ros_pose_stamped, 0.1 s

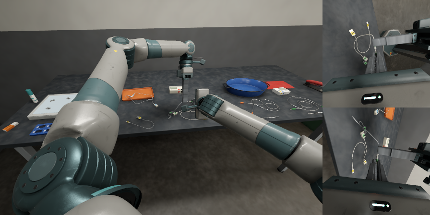R 636 409 963, 55 65 -53, 34 41 85, 7. L 606 448 967, -28 -34 -90, -58 -68 44, 5. Camera 113 70 1389, 52 60 -61, 76 -65 0
right_pose: {position: {x: 0.6359, y: 0.4088, z: 0.9635}, orientation: {x: 0.299, y: 0.821, z: 0.455, w: 0.171}}
right_gripper: {position: 0.0066}
left_pose: {position: {x: 0.6063, y: 0.4481, z: 0.9674}, orientation: {x: 0.914, y: -0.337, z: -0.074, w: 0.212}}
left_gripper: {position: 0.0051}

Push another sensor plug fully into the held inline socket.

right_pose: {position: {x: 0.6328, y: 0.4106, z: 0.9637}, orientation: {x: 0.297, y: 0.822, z: 0.457, w: 0.167}}
right_gripper: {position: 0.0001}
left_pose: {position: {x: 0.6128, y: 0.4434, z: 0.9679}, orientation: {x: 0.913, y: -0.339, z: -0.067, w: 0.216}}
left_gripper: {position: 0.0000}
